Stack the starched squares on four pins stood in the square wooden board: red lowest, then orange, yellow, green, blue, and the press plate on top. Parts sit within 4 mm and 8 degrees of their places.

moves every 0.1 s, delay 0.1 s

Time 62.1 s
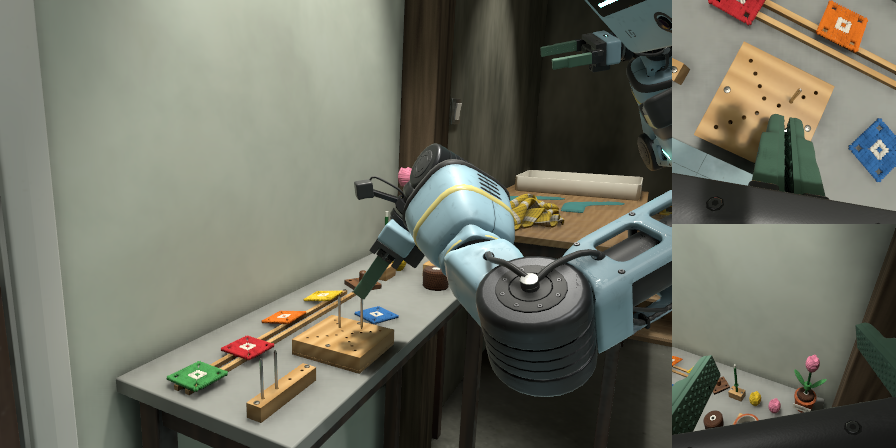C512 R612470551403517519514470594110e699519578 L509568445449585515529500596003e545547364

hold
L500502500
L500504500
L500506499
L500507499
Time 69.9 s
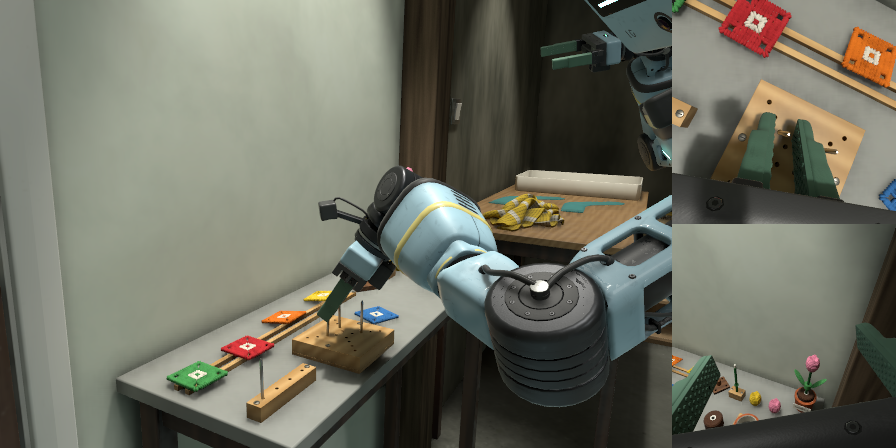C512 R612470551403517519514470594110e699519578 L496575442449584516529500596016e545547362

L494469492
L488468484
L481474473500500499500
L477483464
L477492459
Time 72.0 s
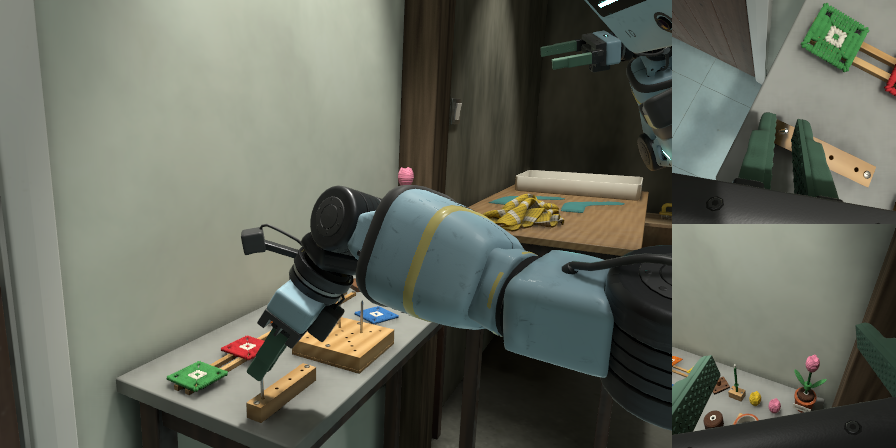C512 R612470551403516519514470594110e699519578 L477576399450585515529500596003e557536334

hold
L500499500
L500490500
L501480501
L505472506e496490500
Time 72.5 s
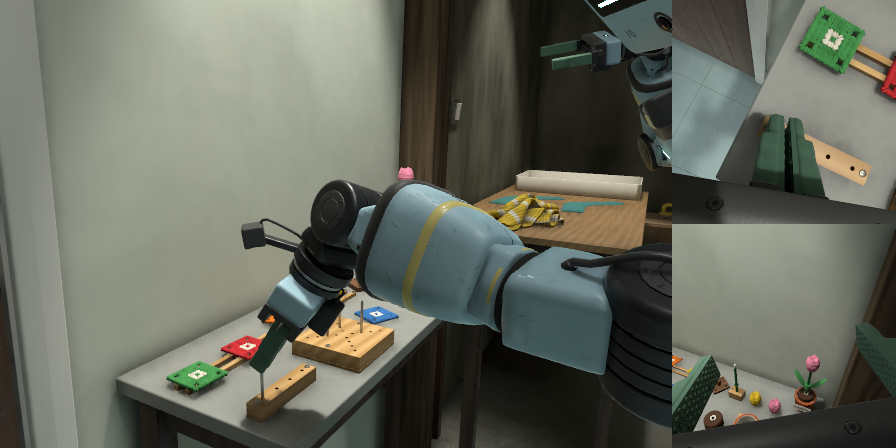C512 R612470551403517519514470594110e699519578 L477572399450585515529500596003e556535334

L510472513501500500500
L519483524
L526497534500500500500
L529502539
L528500541500500501500
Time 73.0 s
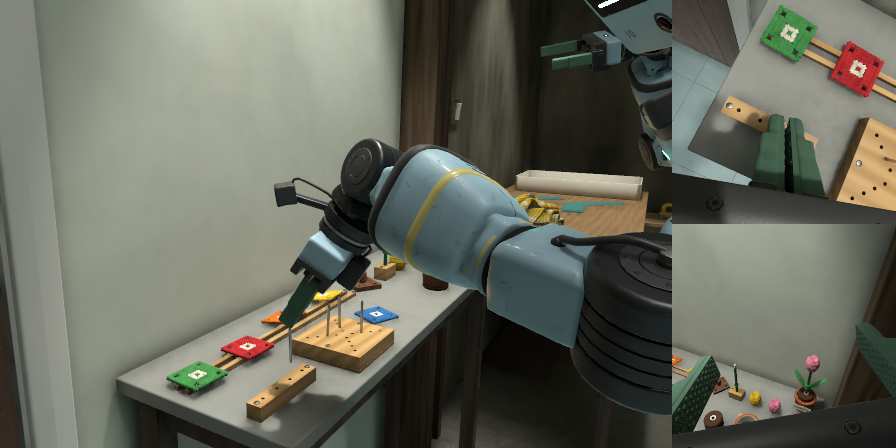C512 R612470551403517519514470594110e700519578 L488565413450585515529500596003e552536339

L528499541
L528499540
L526500536
L523504532
L516509522
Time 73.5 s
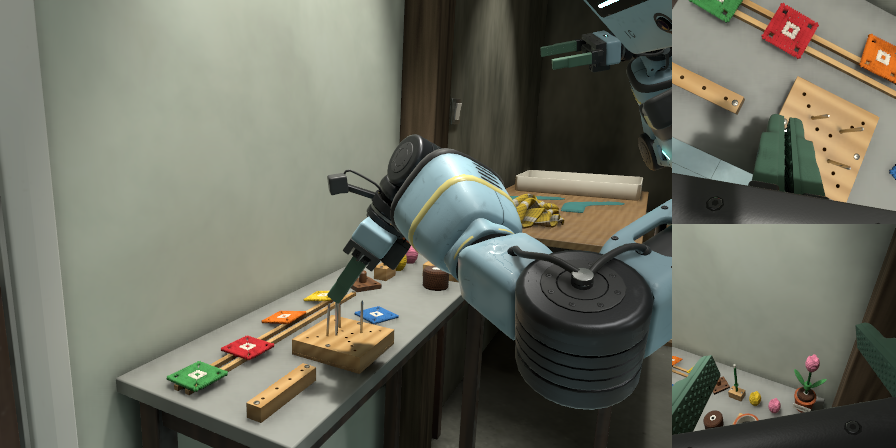C512 R612470551403517519514470594110e700519578 L503565435449584516529500596003e547543354

L510512513
L504509505
hold
L500501500
L500500500
L500500500500500501500
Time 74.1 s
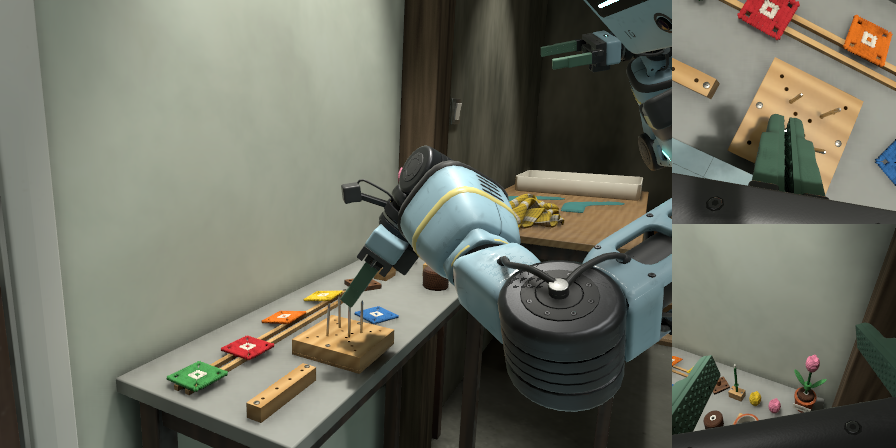C512 R612470551403516519514470594110e700519578 L504569437449585516529500596003e547546356

L500502500
L500504500
L500506500
L500508500
L500510500
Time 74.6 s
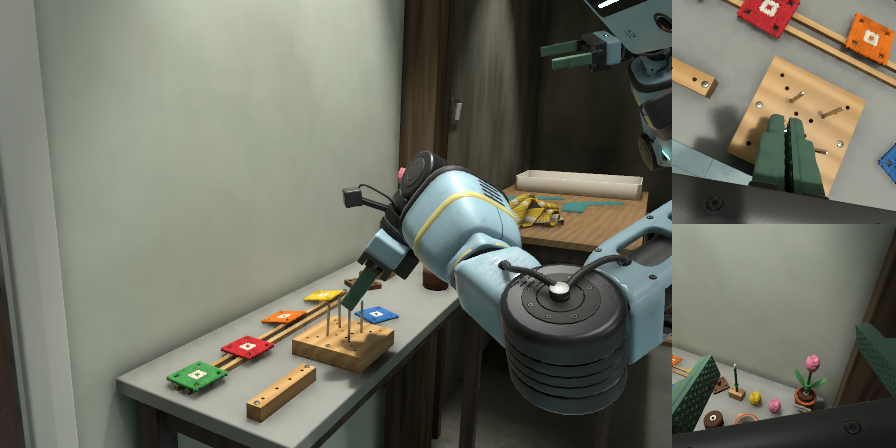C512 R612470551403517519514470594110e700519578 L504571437448584516529500596003e547547356

L500511500
L500510500
L500508500
L500504500
L500502500
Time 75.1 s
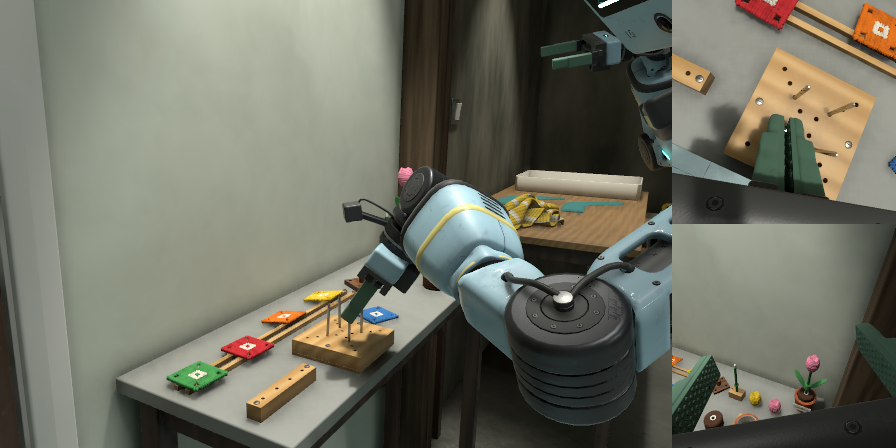C512 R613470551403516519514470594110e700519578 L504575437448584516529500596003e548548355

hold
hold
L500502500499500500513
hold
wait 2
L500496500
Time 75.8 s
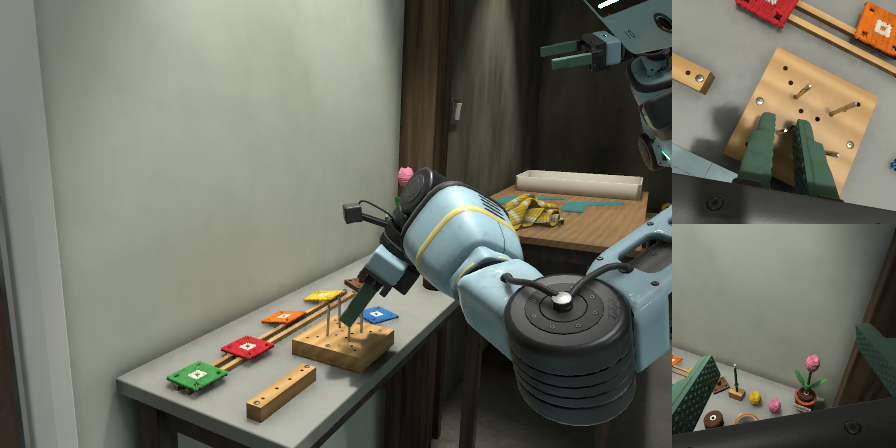C512 R612470551403517519514470594110e700519578 L504576437448584515529501596016e548548356

L500488500
L500482500
L500482500
L496485501
L488492501
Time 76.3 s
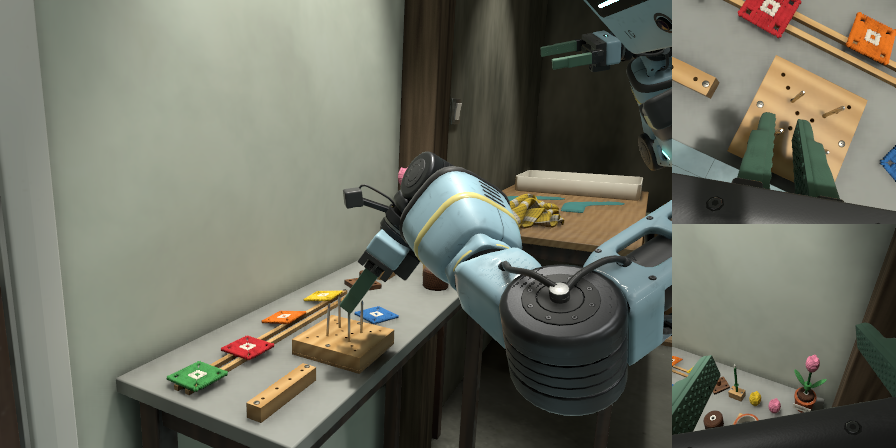C512 R612470551403516519514470594110e700519578 L504568437448584515529501596016e547546357

L486497500
hold
hold
hold
L490496500501502500540
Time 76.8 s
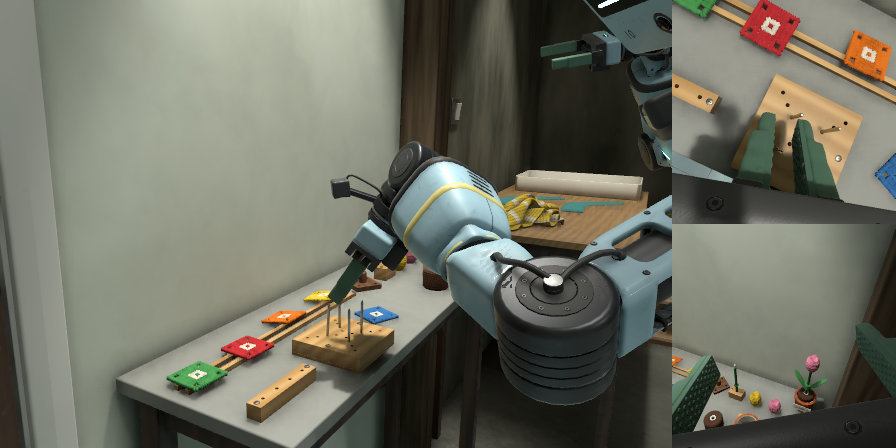C512 R612470551403516519514470594110e700519578 L500567437448584515529501596016e546545358

L478493501501504500540
L467495502500506500540
L460500504500509500535
L457509504500511499500
L457515504501511500500
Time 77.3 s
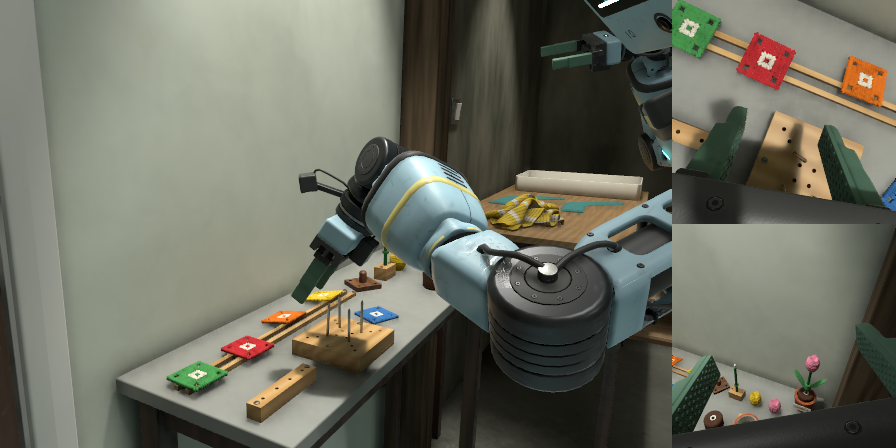C512 R612470551403517519514470594110e700519578 L485566438450584521539500592072e544542361

L459516504501511500500
L464513503501511500500
L475515501500508501500
L487517501500505501500
L495512500
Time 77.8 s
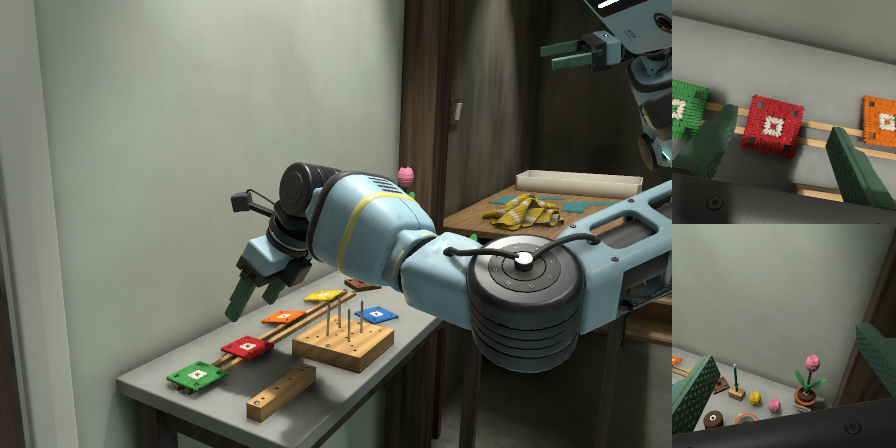C512 R612470551403517519514470594110e700519578 L467574439455584530555500583072e542543367

hold
hold
hold
L500510501
L500518501
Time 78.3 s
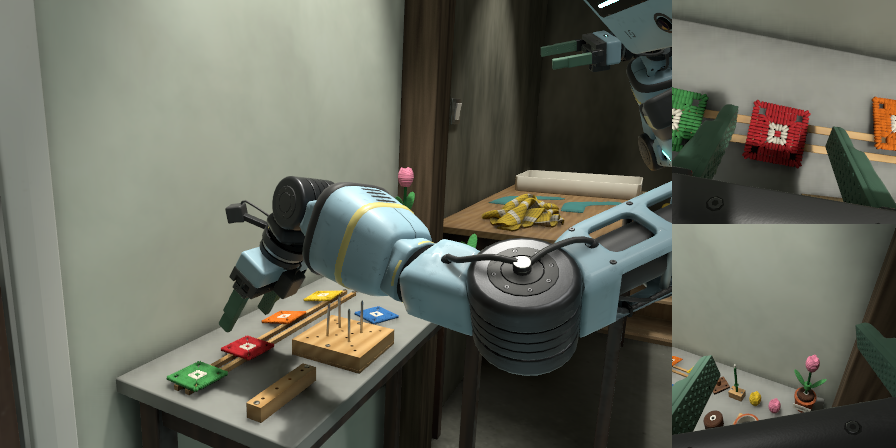C512 R613470551403516519514470594110e700519578 L466578439455584530556500583072e542544367

L501520500
L500516500500499500500
L500514500
L500511500
hold
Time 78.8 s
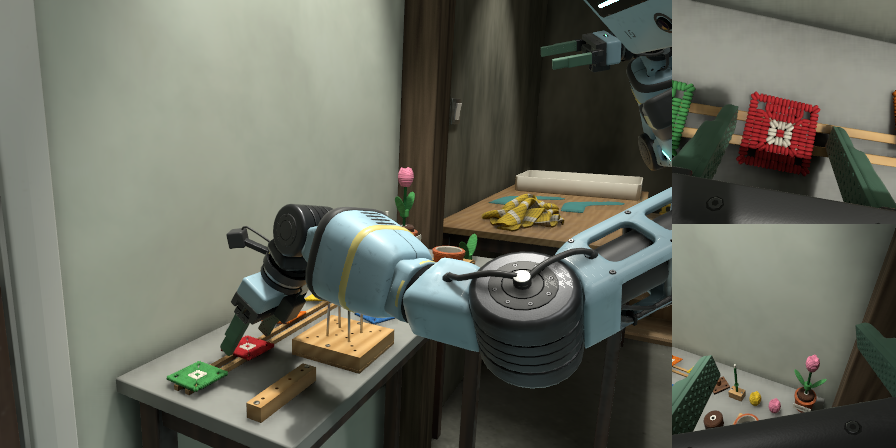C512 R612470551403517519514470594110e700519578 L466587439456584530555500583072e544547367

L500502500
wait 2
L500500500500500500460
L500500500500500500460
L500500500500500500460
L500500500500500500460
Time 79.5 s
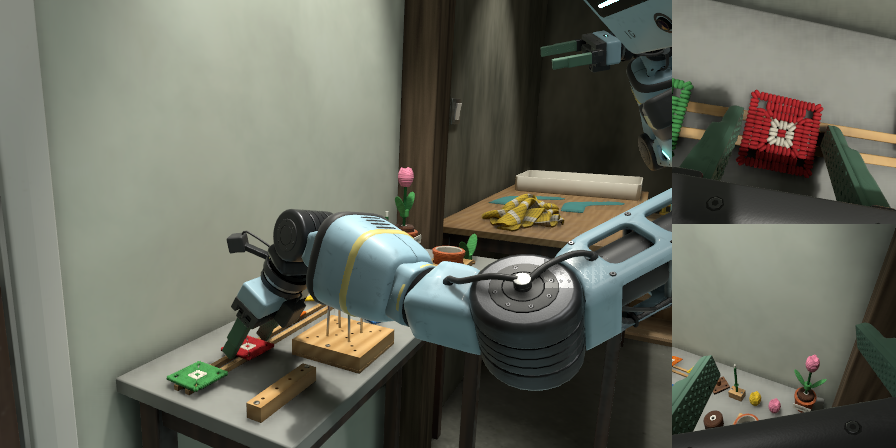C512 R612470551403517519514470594110e700519578 L466587439455584530555500583057e544547367

L500500500500500500490
L500500500500500500490
L500500500500500500490
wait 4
L500488500
L502476501
L508466503500499500500
L517463505e496486494
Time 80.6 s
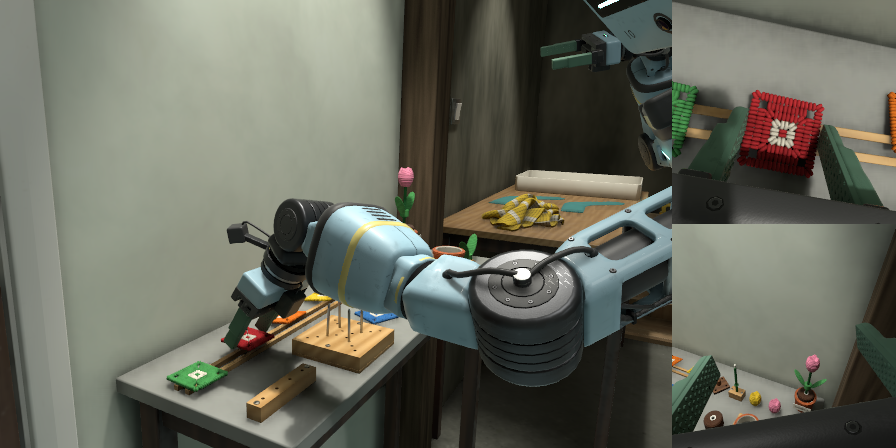C512 R612470551403517519514470594110e700519578 L468578440455584530555500584057e543544367

L529466507500499500500
L540472507500498499500
L547480506500498499500
L548486504
L546495503500499499500
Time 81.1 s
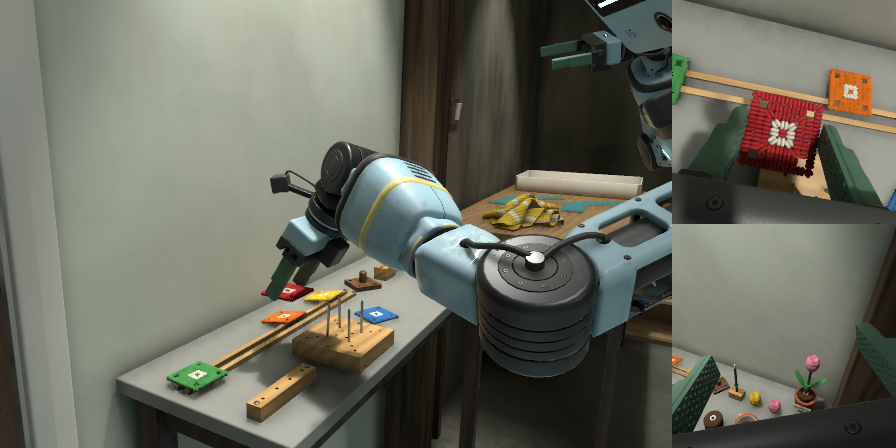C512 R612470551403516519514470594110e699519578 L489564443454584529552500585057e544542360

L541501502500498499500
L530509502
L517513501
L508511500
hold
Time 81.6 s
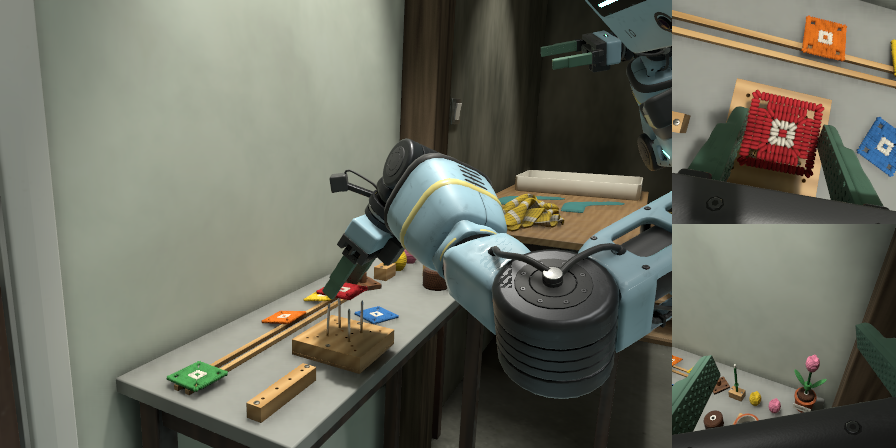C512 R612470551403517519514470594110e699519578 L502567444454585528551499586057e546544357

hold
hold
L500503501499500501500
L500506501
L500507500
L500505500
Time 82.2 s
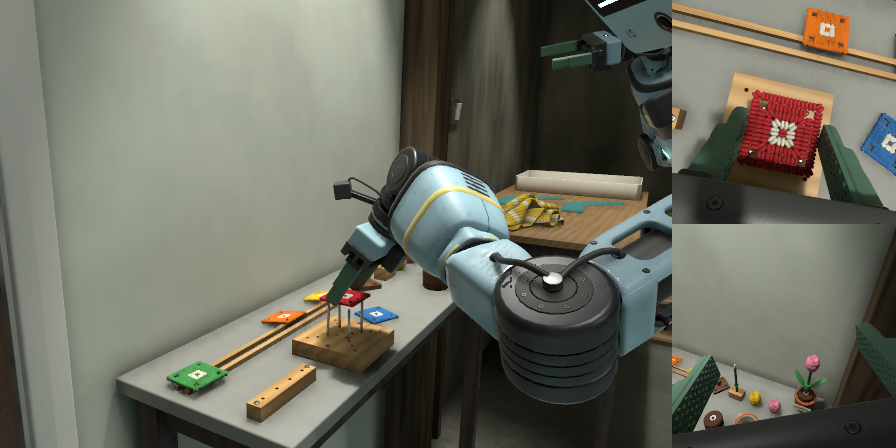C512 R612470551403517519514470594110e699519578 L503569444454584527551500586057e546545357

L500504500
L500504500
hold
hold
hold
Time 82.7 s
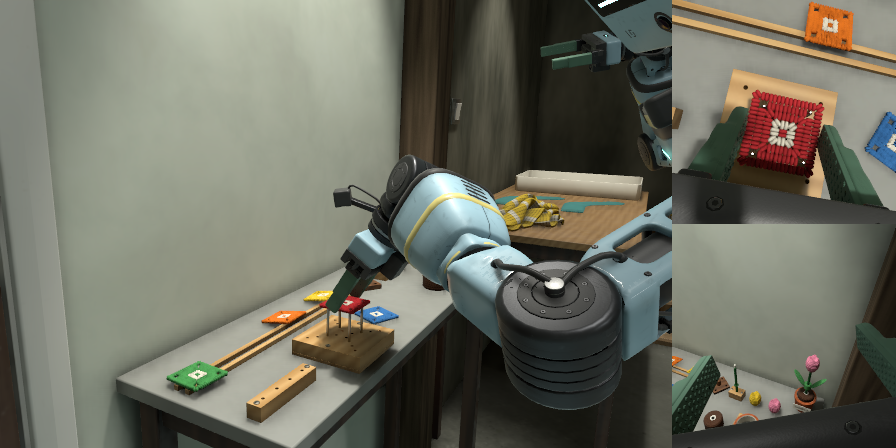C512 R612470551403517519514470594110e699519578 L503571444454584527551500586057e547546357

L500510499
L500520499
L500524499501500500500
L499522499
L500517499
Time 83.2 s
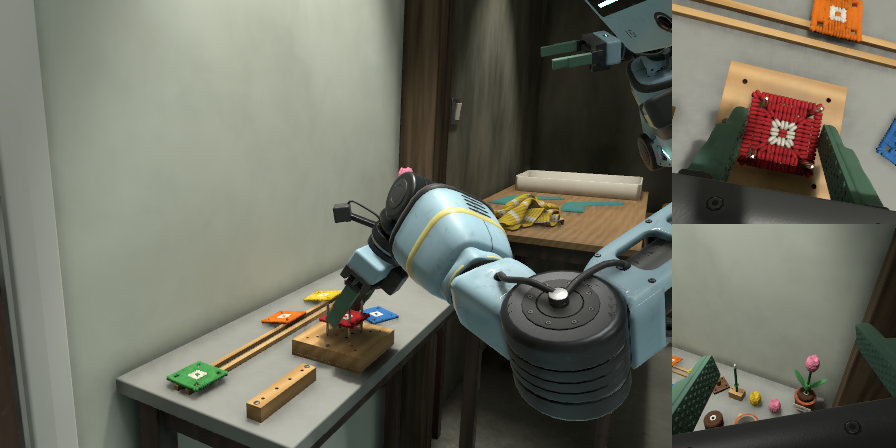C512 R612470551403517519514470594110e699519578 L503579444454584528551499586057e549549356

L500510500
L500504501
hold
hold
hold
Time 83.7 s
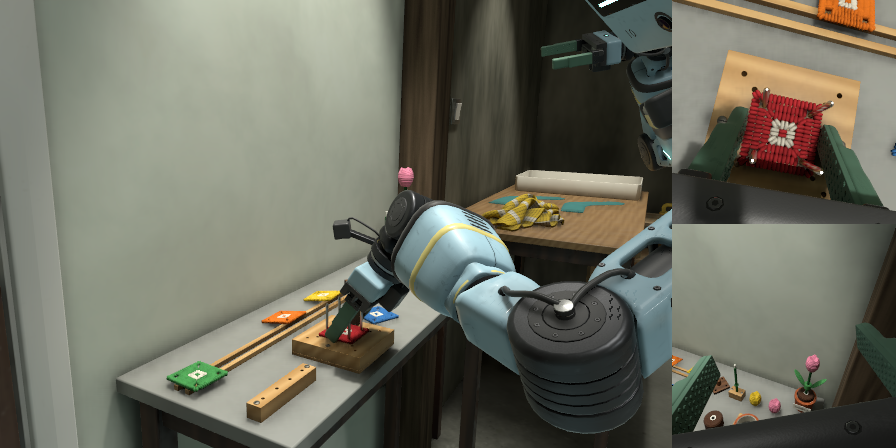C512 R613470551403516519514470594110e699519578 L503583444454584528551499586057e550550355

L500502500500500500515
hold
hold
hold
hold
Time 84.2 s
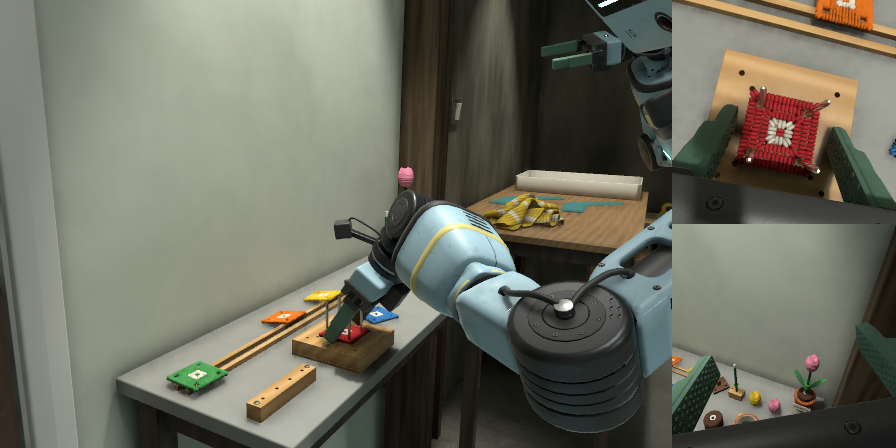C512 R613470551403516519514470594110e699519578 L503583444453584528551499586071e550550356

hold
L495492503499500499500
L490484508
L479486519499500498500
L470494529498499497500
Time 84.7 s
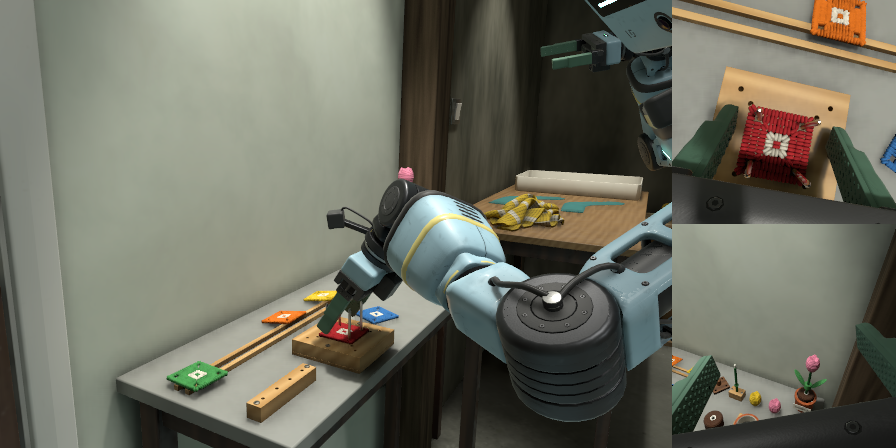C512 R612470551403516519514470594110e699519578 L498578448455585527551500586072e546549362

L466495536498499496500
L465494539498499497500
L468495538498500498500
L473499535498500498500
L480507525
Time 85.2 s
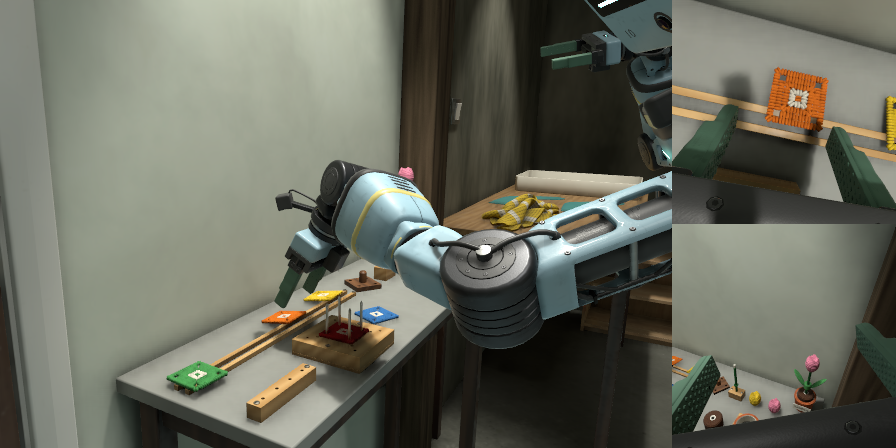C512 R612470551403517520514470594110e699519578 L480576467460589523550500587072e540544389

L488514514499499499500
L495511506
hold
hold
hold
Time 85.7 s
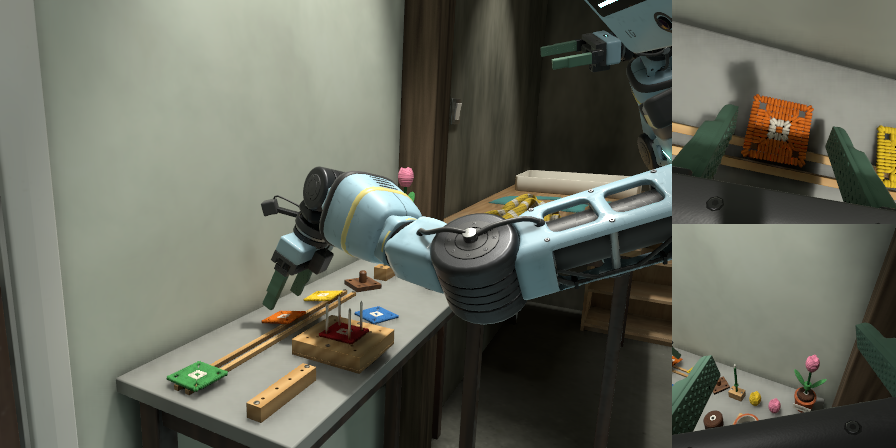C512 R613470551403516519514470594110e699519578 L477580471461589522549500587072e540543395

L499506500500500501500
L498512500
L499513500501500501500
L500510500
L500510499
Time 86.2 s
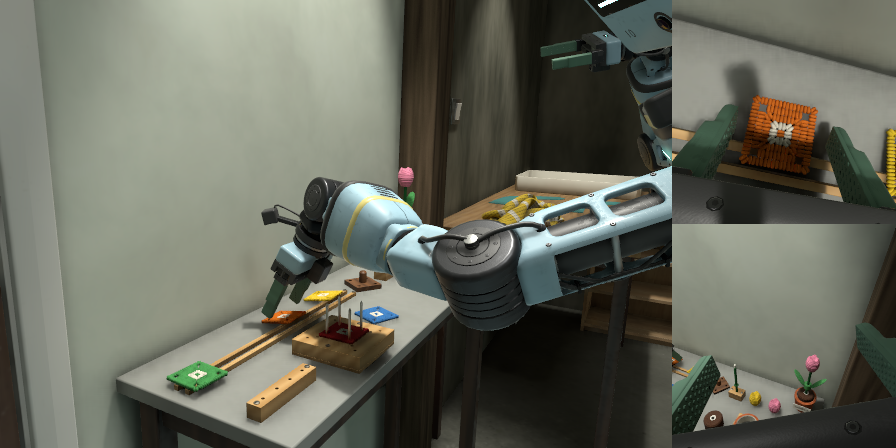C512 R612470551403517519514470594110e699519578 L476585471460589523549500587072e541545395

L499509499
L500506500
hold
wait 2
L500500500500500500460
L500500500500500500460
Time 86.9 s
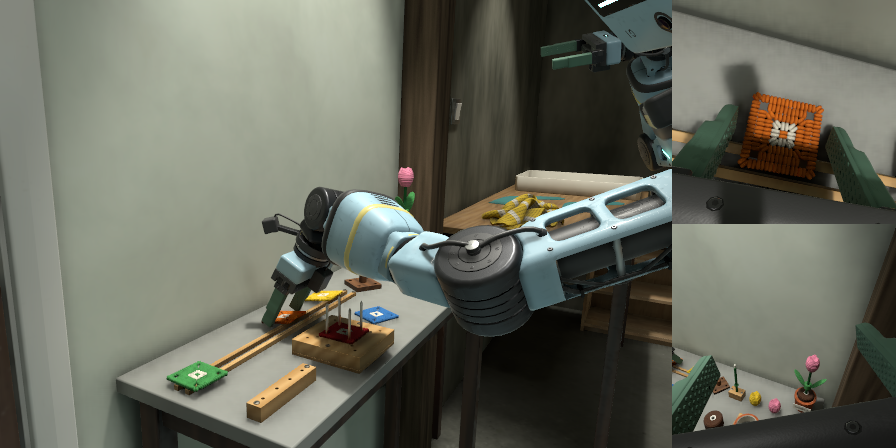C512 R612470551403517519514470594110e699519578 L476587471459589523549500587072e541546395

L500500500500500500460
hold
hold
L500500500500500500460
L500500500500500500490
L500500500500500500490
L500500500500500500490
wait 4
L500489499
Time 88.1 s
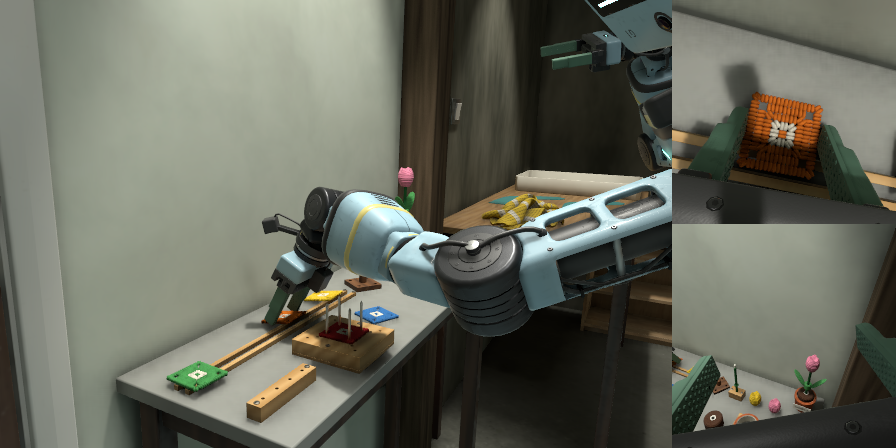C512 R612470551403517519514470594110e699519578 L476587471459589523549500587057e541546395

L502477497500500501500
L509470489502500503500
L518470481503500504500
L523469475503501504500
L527469473503501504500
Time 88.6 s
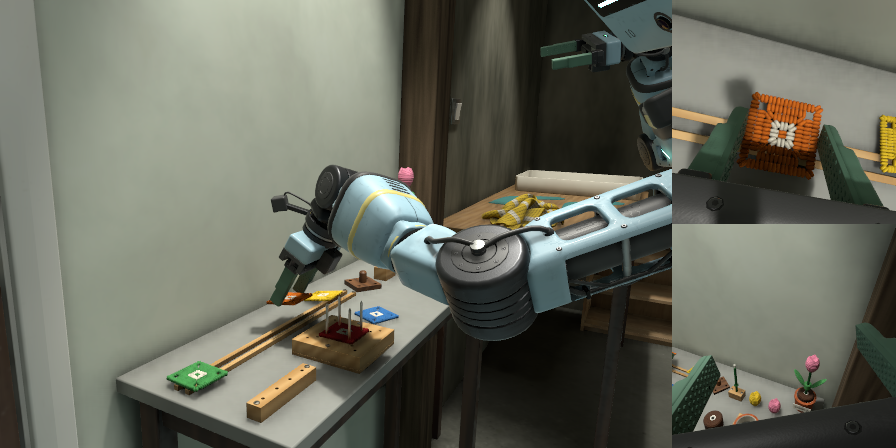C512 R612470551403516519514470594110e699519578 L482574465455586525549500587057e540545382

L531475470502501504500
L532480468502500504500
L529490468503500504500
L525499470502501503500
L518508478501501502500e510499469
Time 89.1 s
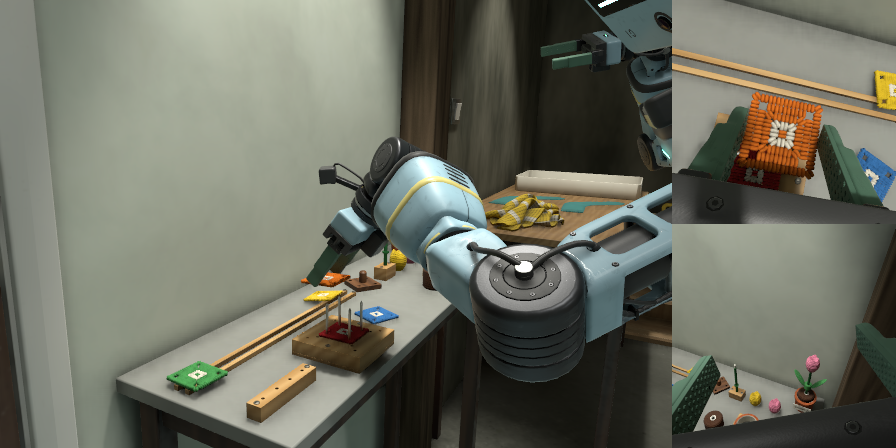C512 R612470551403516519514470594110e699519578 L498564449448580530550500586057e545545360

L511512487501500501500
L506509494
L502503498
hold
hold
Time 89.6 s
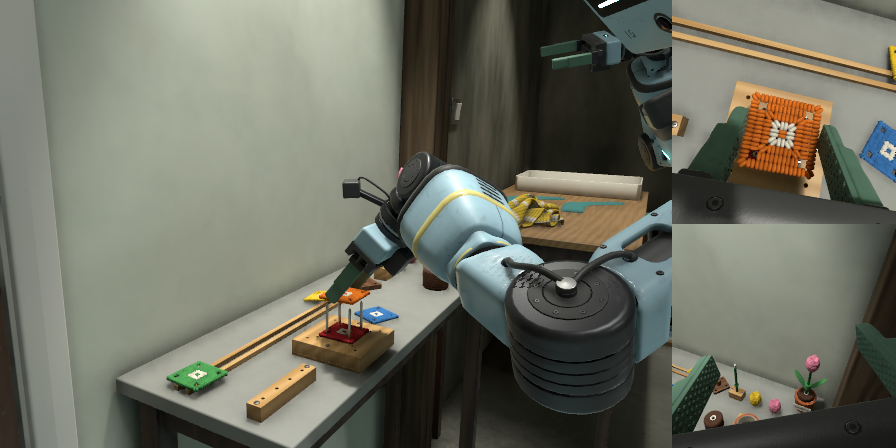C512 R612470551403517519514470594110e700519578 L502567444447579531551500586057e547545354

L499504501
L499506501
L500506500
L500505500
L500505500
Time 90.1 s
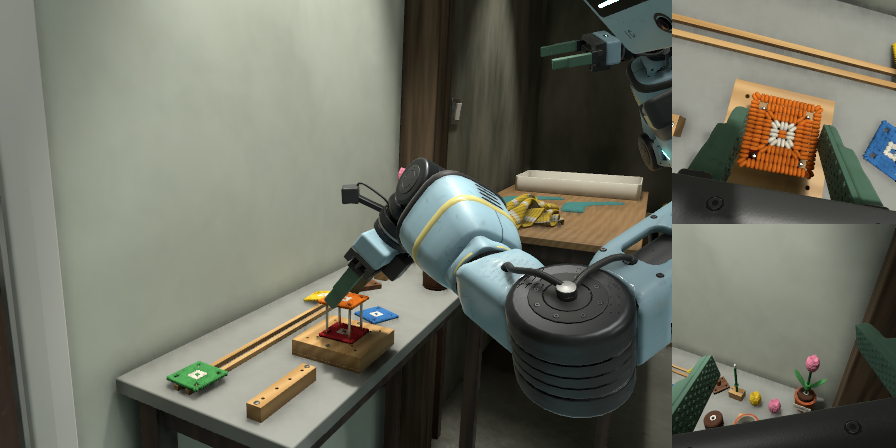C512 R612470551403517519514470594110e700519578 L502570444447579531551500586057e548546354

L500504500
hold
L500501500
hold
hold
L501508500500501500500
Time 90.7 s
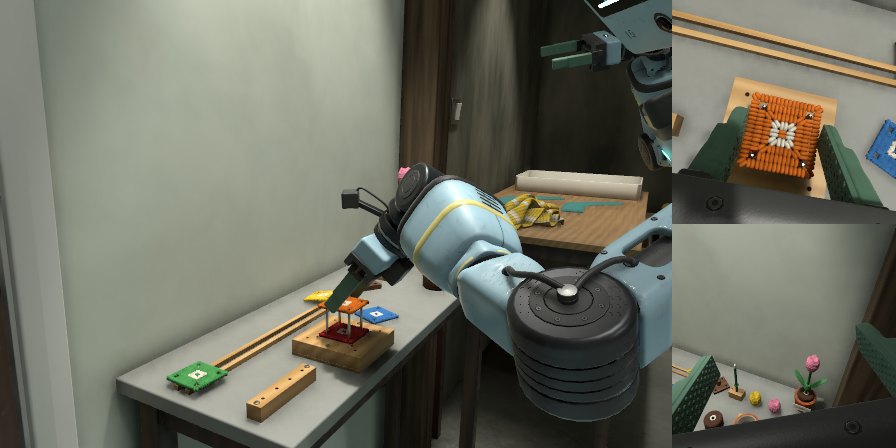C512 R612470551403517519514470594110e700519578 L502571444447579531551500586057e548546354

L502516500
L501520500
L500519500
L500515500
L500509501
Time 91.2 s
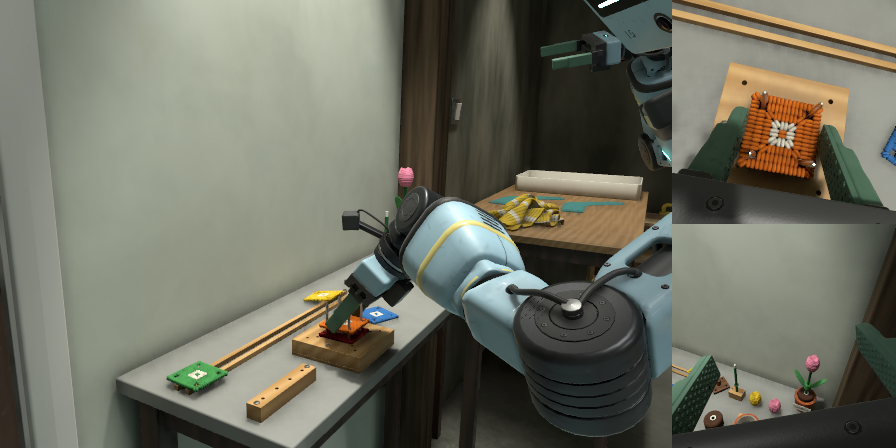C512 R612470551403517519514470594110e700519578 L503580444448579531551500586057e550550353

L500505500
hold
hold
L500501500500500500515
hold
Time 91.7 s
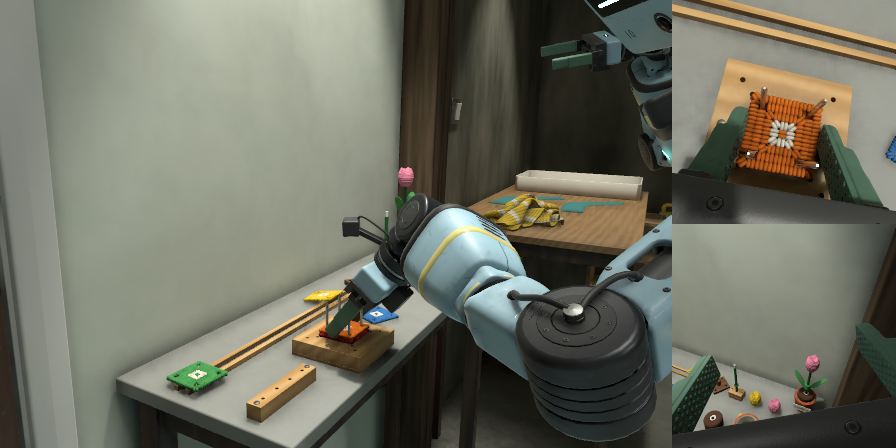C512 R613470551403516519514470594110e700519578 L503581444447579532552500586065e551550353

hold
hold
hold
hold
L501488500499500499500
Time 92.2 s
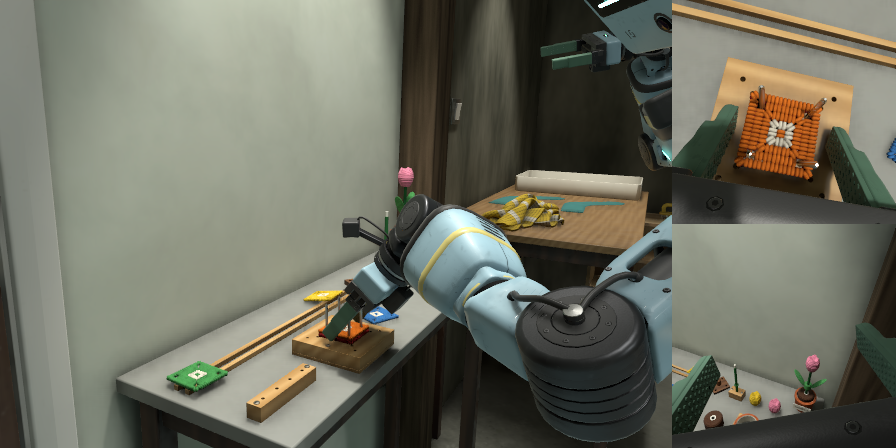C512 R612470551403517519514470594110e700519578 L503581444448579531551500586072e551550353

L501476501499500498500
L501466507499499498500
L502464515498498497500
L502473530497498496500
L500486542497498496500
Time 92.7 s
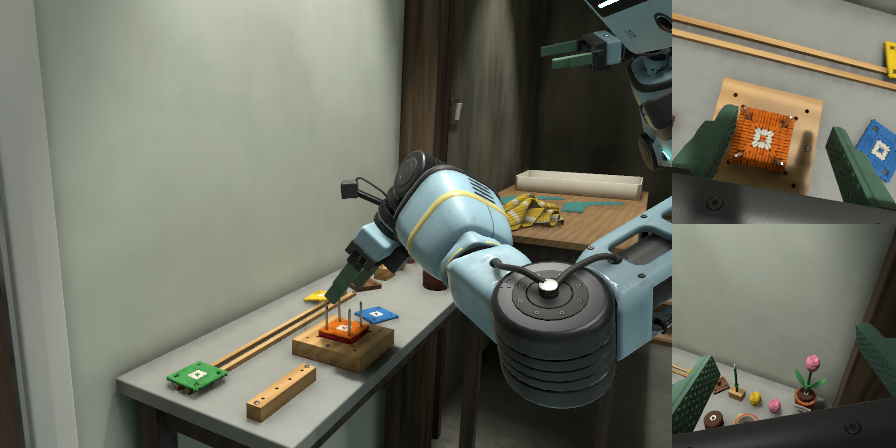C512 R613470551403516519514470594110e700519578 L503566451451582528550500587072e544546364

L496498548498498497500
L492506547498498497500
L490511547498498497500
L488513546498498497500
L488514546498498498500
